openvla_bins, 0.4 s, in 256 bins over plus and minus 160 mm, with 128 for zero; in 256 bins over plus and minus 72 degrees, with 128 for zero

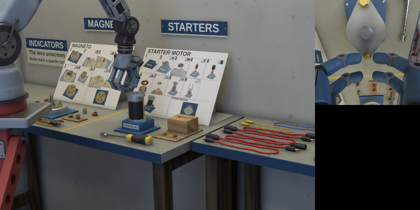R -127 -55 2017, -4 95 30, -65 20 -73, 17, tips 19 -16 131, 18 16 131, -18 16 130, -18 -16 130. Base. Camera 573, -4 -97 -24

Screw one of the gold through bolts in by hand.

125 130 118 125 55 110 33 128 128 128 128 128 128 128 128 128 128 128 128 128 128 128
